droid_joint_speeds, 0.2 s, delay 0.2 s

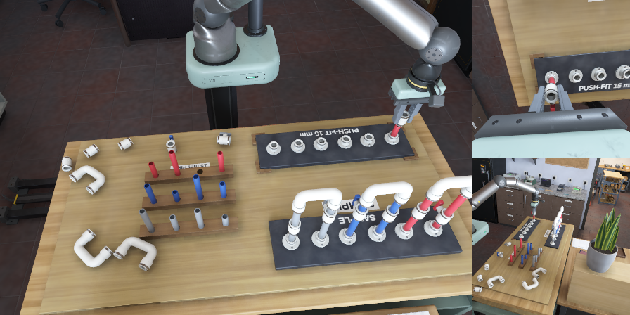R joints -44 47 8 67 -6 66 51, 474 482 115, 0 0 -100, 0 -100 0, 24. Torso joints 528. Base. Camera 1077 13 803, -60 2 -80, 8 100 -4

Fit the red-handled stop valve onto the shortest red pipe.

[0.00, 0.05, -0.01, 0.05, -0.01, -0.10, 0.01, 1.00, 0.000, 0.000, 0.000, 0.00]
